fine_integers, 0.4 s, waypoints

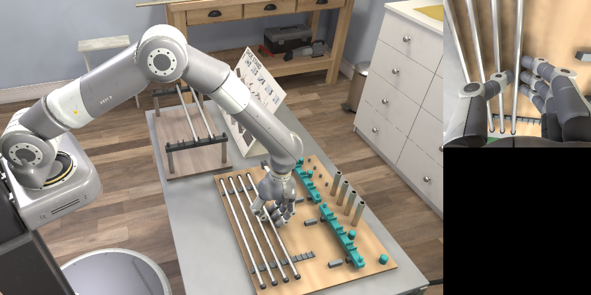R 570 -328 37, -7 3 -100, 93 -35 -8, 10, tips 0 -18 175, 30 15 178, 0 16 178, -30 16 178. Base. Camera 49 -799 900, 45 62 -64, 81 -59 -1
56984,-32791,3717,-25284,-17569,654,1000,0,-1770,17476,3034,1496,17843,0,1559,17798,-3034,1569,17791,0,0,0

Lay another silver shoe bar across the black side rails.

56734,-32723,3776,-25280,-17555,662,0,0,493,16368,3034,36,17211,0,360,17287,-3034,374,17276,-14,1,0
